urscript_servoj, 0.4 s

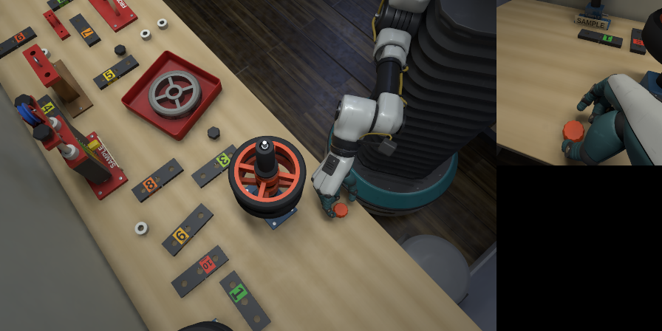R joints 3 6 100 4 -56 47, 509 -244 829, 30 42 -86, 82 -58 0, 29, tips 15 16 124, 15 77 125, 7 43 75, -10 40 66, -21 40 59. Torso joints 389. Base. Camera 749 -342 1626, -33 -17 -93, -28 96 -8
servoj([0.0497, 0.0985, 1.7511, 0.0673, -0.9699, 0.8264])
rq_move(178)
set_thumb([0.015, 0.016, 0.124])
set_index([0.015, 0.077, 0.125])
set_middle([0.007, 0.043, 0.075])
set_ring([-0.010, 0.040, 0.066])
set_little([-0.021, 0.040, 0.059])
set_torso([0.389])
set_base([0.000, 0.000, 0.0000])

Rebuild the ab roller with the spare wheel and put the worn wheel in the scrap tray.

servoj([0.0498, 0.0958, 1.7340, 0.0639, -0.9530, 0.8255])
rq_move(179)
set_index([0.015, 0.078, 0.125])
set_base([0.000, 0.000, 0.0002])
